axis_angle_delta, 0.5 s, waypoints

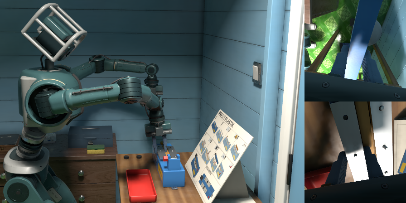R 497 -64 891, 13 -1 -99, 99 0 13, 31. L 519 406 972, 0 -1 -100, 100 -1 0, 25. Base. Camera 230 -1763 1477, 13 97 -21, 99 -13 2

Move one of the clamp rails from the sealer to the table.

right position: -0.2 0.1 2.2; rotation: -0.04 -1.00 -0.01 0.8; gripper: 2.2
left position: 0.0 0.0 0.1; gripper: 0.0
